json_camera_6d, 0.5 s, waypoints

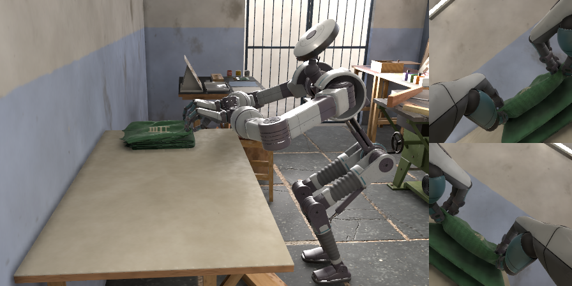R -147 -129 2223, -72 68 12, -67 -64 -39, 1, tips 17 42 154, 31 60 154, 5 66 155. L -125 -70 2046, -72 68 12, 69 69 23, 2, tips 25 -45 153, 30 -69 156, 6 -65 154. Base. Camera 658, 1 -95 -31
{"right": {"position": [-0.147, -0.129, 2.223], "rotation": [0.189, 0.361, -0.913, -0.665, -0.637, -0.389], "gripper": 0.001, "thumb": [0.017, 0.042, 0.154], "index": [0.031, 0.060, 0.154], "middle": [0.005, 0.066, 0.155]}, "left": {"position": [-0.125, -0.070, 2.046], "rotation": [-0.074, -0.248, 0.966, 0.688, 0.689, 0.230], "gripper": 0.002, "thumb": [0.025, -0.045, 0.153], "index": [0.030, -0.069, 0.156], "middle": [0.006, -0.065, 0.154]}, "base": [0.000, 0.000, 0.000]}

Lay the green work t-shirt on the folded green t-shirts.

{"right": {"position": [-0.137, -0.118, 2.229], "rotation": [0.188, 0.361, -0.913, -0.650, -0.651, -0.391], "gripper": 0.000, "thumb": [0.025, 0.076, 0.140], "index": [0.028, 0.040, 0.144], "middle": [0.006, 0.054, 0.149]}, "left": {"position": [-0.116, -0.059, 2.052], "rotation": [-0.075, -0.243, 0.967, 0.670, 0.706, 0.229], "gripper": 0.000, "thumb": [0.025, -0.075, 0.141], "index": [0.029, -0.045, 0.145], "middle": [0.006, -0.056, 0.149]}, "base": [0.000, 0.000, 0.000]}
